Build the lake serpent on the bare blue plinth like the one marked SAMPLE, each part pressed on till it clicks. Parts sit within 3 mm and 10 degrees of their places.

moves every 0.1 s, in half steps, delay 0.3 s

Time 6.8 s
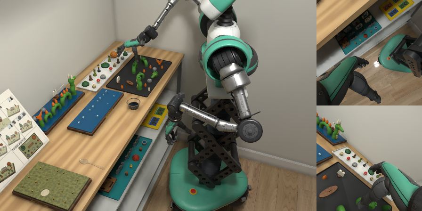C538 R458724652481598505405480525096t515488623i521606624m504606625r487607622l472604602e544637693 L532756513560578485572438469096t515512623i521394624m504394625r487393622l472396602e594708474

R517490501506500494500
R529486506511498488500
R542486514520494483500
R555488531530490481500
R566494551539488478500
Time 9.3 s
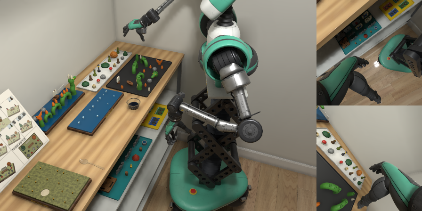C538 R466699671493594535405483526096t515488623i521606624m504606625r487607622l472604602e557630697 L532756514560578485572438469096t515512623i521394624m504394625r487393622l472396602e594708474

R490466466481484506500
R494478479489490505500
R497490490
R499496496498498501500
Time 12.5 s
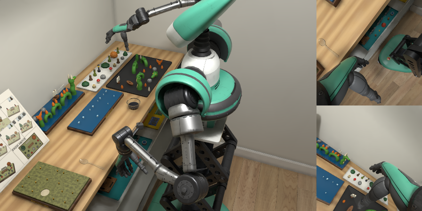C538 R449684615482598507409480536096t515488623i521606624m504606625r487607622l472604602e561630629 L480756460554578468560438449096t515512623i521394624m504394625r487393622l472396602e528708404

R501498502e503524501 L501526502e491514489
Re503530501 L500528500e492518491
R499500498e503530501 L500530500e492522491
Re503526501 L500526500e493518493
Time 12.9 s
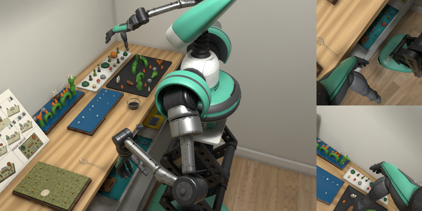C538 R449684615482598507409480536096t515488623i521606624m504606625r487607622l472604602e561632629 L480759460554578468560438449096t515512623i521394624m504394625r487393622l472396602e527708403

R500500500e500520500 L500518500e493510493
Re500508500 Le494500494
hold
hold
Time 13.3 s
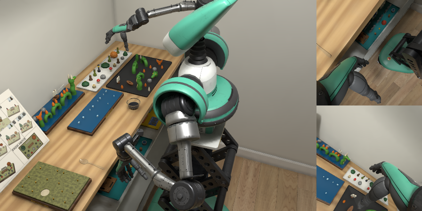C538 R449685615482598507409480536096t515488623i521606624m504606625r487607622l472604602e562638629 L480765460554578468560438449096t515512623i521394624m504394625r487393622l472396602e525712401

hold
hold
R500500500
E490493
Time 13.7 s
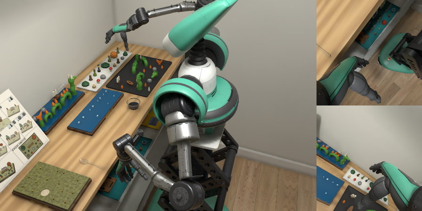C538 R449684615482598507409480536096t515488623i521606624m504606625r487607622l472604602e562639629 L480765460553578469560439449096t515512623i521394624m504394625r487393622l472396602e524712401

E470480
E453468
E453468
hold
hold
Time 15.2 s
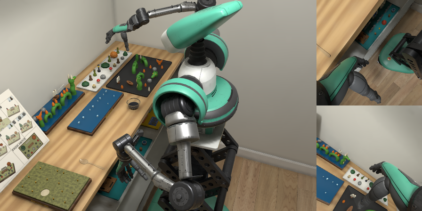C538 R449685615481598508408480534096t515488623i521606624m504606625r487607622l472604602e562640629 L480766460554578469560438449096t515512623i521394624m504394625r487393622l472396602e525712401

R550568569497498503500
R560582570497502500500
R565584562499504499500
R558568541501506496500e549612473
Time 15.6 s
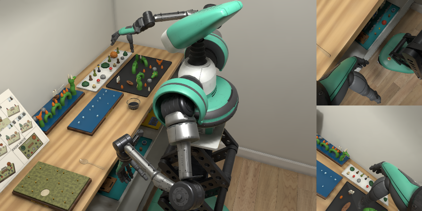C538 R456693624478597506408477531096t515488623i521606624m504606625r487607622l472604602e571652632 L480766460554578469560439449096t515512623i521394624m504394625r487393622l472396602e525712401

R545546522503506494500
R533522510503506494500
R520506503
R511500500501502499500
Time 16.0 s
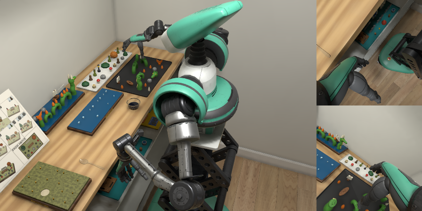C538 R469709635479598505408479534096t515488623i521606624m504606625r487607622l472604602e584682629 L480765460553578469560439449096t515512623i521394624m504394625r487393622l472396602e525712401

hold
R500500500
hold
hold
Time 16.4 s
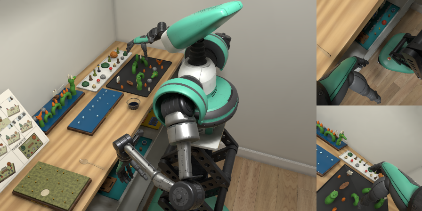C538 R473711636481598507409480536096t515488623i521606624m504606625r487607622l472604602e588688626 L480766460554578469560439449096t515512623i521394624m504394625r487393622l472396602e524712401

Rr500499500
Ri501500500m501500500r500480501l501492504
Ri502500500r501448487l503463506
Ri502500500m502500500r502439457l507440486
Rr502461448l506449460
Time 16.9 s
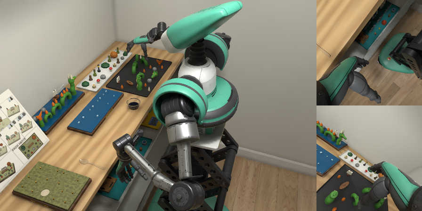C538 R473711636481598507409480536096t515488623i521606624m504606625r487606622l472604602e588688626 L480766460553578469560438449096t515512623i521394624m504394625r487393622l472396602e524712401

Rr502488463l507477456
Rr501499489l501496475
Rr500500498l500500492
Rt500502501i500494501m500497500r500500497l500501495
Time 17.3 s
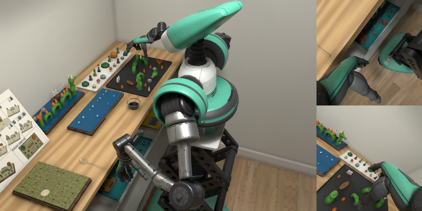C538 R473711636481598507409480536096t515488623i523606624m506606625r489541582l479542588e588688626 L480766460553578469560438449096t515512623i521394624m504394625r487393622l472396602e524712401

R500502500t500508501i500489501m500492500
R503504500501498499500t500511501i501486500m500488500l500500498
R506506500500496497500t500513500i501488500m500488500
R506508500499494499500t500512500i500488500m500488500
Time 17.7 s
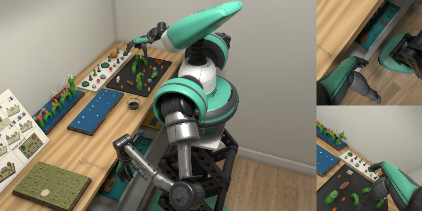C538 R473711636481598507409480536096t515488623i523605624m506606625r490540569l479539563e588688626 L480766460553578469560438449096t515512623i521394624m504394625r487393622l472396602e524712401

R507512501499494499500t500513500i500487500m500488500
R508516500499492499500t500514500i500488500m500488500
R511522500500490497500t500512500i500495500m500488500
R516528501499488496500t500504500i500496500m500495500
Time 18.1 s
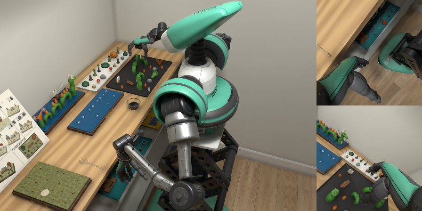C538 R474713636482598507408481533070t515504624i524586625m506590625r490540566l479539560e588689626 L480766460553578469560438449096t515512623i521394624m504394625r487393622l472396602e524712401

R518532501499484496500t500502500m500495500
R520534500500482494500t500503500
R523538500499482493500t500506499i500497499m500496499r500501499l500500499
R521540501499482493500t500501500i500499500m500499500r500501500l500500499
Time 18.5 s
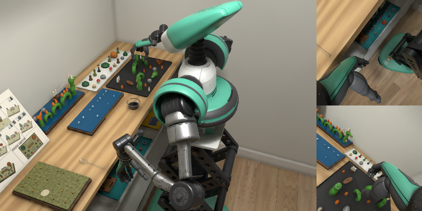C538 R477718636484599504405483526043t515518624i524575625m506576625r490540566l479539560e590692623 L480766460553578469560438449096t515512623i521394624m504394625r487393622l472396602e524712401

R521542501500482494500t500504500i500498500m500497500
R523544500500480494500t500499501i500501501m500501501l500500501e511502491
R523544500499482493500m500501500
R520540500500484494500
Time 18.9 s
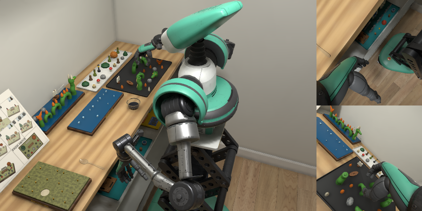C538 R481726636488599502402488513036t515521624i524572625m506573625r490540566l479539559e593695621 L480766460553578469560439449096t515512623i521394624m504394625r487393622l472396602e524712401

R517536500499484496500
R514534500499486496500
R511530500500490497500
R511526500500492497500
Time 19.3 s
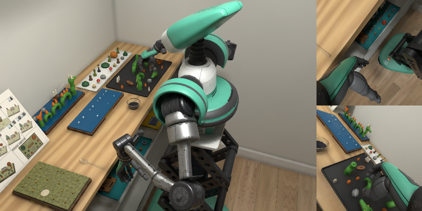C538 R486736635492600500400492499038t515520625i524573626m506573625r490541566l479539560e596696619 L480766460553578469560439449096t515512623i521394624m504394625r487393622l472396602e524712401

R508522500500492497500
R506516500
R503510500501498499500
R503508500501498499500
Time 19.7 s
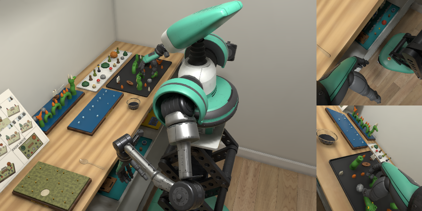C538 R489742635495600499401495491038t515520625i524573626m506573625r490541566l479539560e596696618 L480766460553578469560438449096t515512623i521394624m504394625r487393622l472396602e524712401

R503506500
hold
hold
R500500500
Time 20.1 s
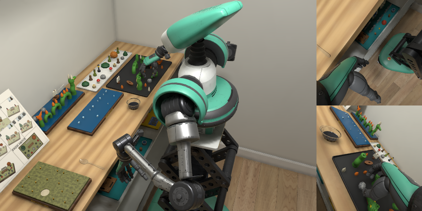C538 R490745635496600500401496488038t515520625i524573626m506573625r490541566l479539560e596697618 L480766460553578469560438449096t515512623i521394624m504394625r487393622l472396602e524712401

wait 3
Re497520492
Re491544480
Re486558472
R501498501e483560469
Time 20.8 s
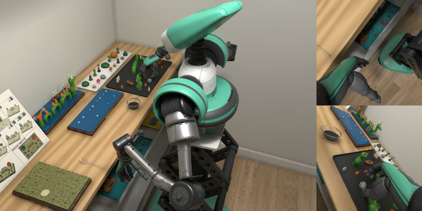C538 R490746635496600500401496487038t515520625i524573626m506573625r490541566l479539560e596697618 L480766460553578469560438449096t515512623i521394624m504394625r487393622l472396602e524712401

R501500501e480556469
Re486534480
hold
hold
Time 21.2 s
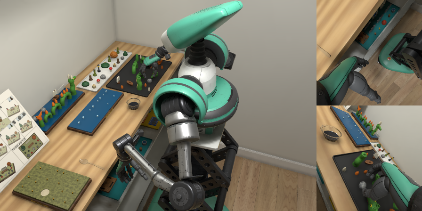C538 R490746635496600500401496487038t515520625i524573626m506573625r490541566l479539560e594708612 L480766460553578469560439449096t515512623i521394624m504394625r487393622l472396602e524712401

hold
R500506500
R500516503501500499500
R500528503
R500536503501498499500 L500500500
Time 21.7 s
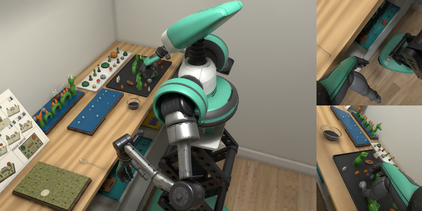C538 R490746635496600500401496487038t515520625i524573626m506573625r490541566l479539560e592712610 L480766460553578469560438449096t515512623i521394624m504394625r487393622l472396602e524712401

R500530503
R500518500
R500508500
hold
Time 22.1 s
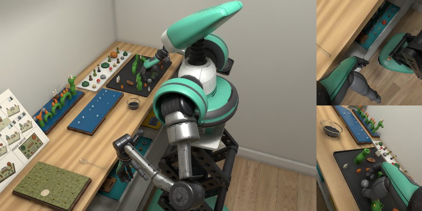C538 R490750636497600500401497487038t515520625i524573626m506573625r490541566l479539560e592713609 L480766460553578469560439449096t515512623i521394624m504394625r487393622l472396602e524712401

Rt500504499i500496499m500497500
Rt500507500i500493500m500495500
Rt500506500m500495500
Rt500505500i500495500m500495500
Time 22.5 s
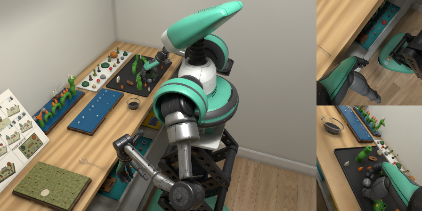C538 R490754636497600501401497486038t515520625i524573626m506573625r490541566l479539560e592713609 L480766460553578469560439449096t515512623i521394624m504394625r487393622l472396602e525712401

Rt500505500i500494500m500495500
Rt500505500i500494500m500495500
Rt500501499i500499499m500495500
Ri499500499m500495500
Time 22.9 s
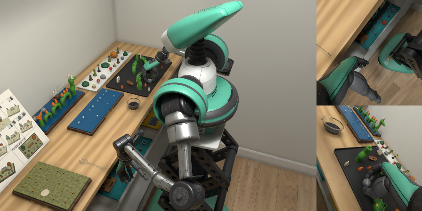C538 R490754636497600501401497486025t515526625i524566626m506567625r490541566l479539560e592713609 L480766460553578469560439449096t515512623i521394624m504394625r487393622l472396602e524712401

Rt500507499i499495499m500499500
R500498500t501514497i499491498m500497498r500500498l500500498
R500494500t501520495i499489498m500495497r500500497l501500497
R500488500t502520494i498489497m500493496
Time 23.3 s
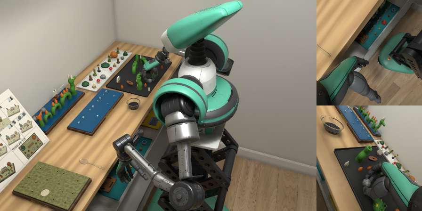C538 R490754636497600501401497486023t515526624i524564625m506562626r490541566l479539560e592713609 L480766460554578469560438449096t515512623i521394624m504394625r487393622l472396602e525712401

R500484500r500500497l501501497
R500482500i498488496m500492497r500500497
R499484499l500500498
R499490499r500500497l500500498
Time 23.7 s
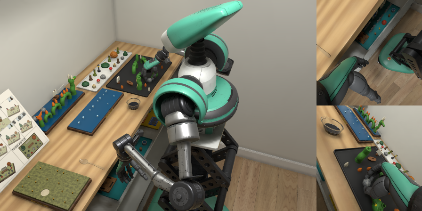C538 R490753636497600501401497486020t514528624i525563626m506563625r490541564l479539557e592713609 L480766460553578469560438449096t515512623i521394624m504394625r487393622l472396602e524712401

R500496500t503519495l500500498
hold
Rr499501497l500501498
R499496499
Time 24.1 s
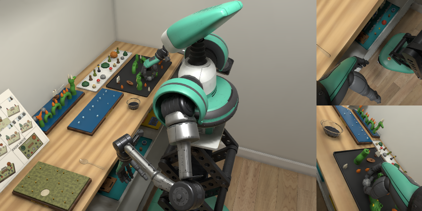C538 R490750636497600501401497486020t514528624i525563626m507563625r491541560l479540554e592713609 L480766460553578469560438449096t515512623i521394624m504394625r487393622l472396602e524712401

R496486496
R490472490
R477448480t504520494r500502499l500501499
R466430469
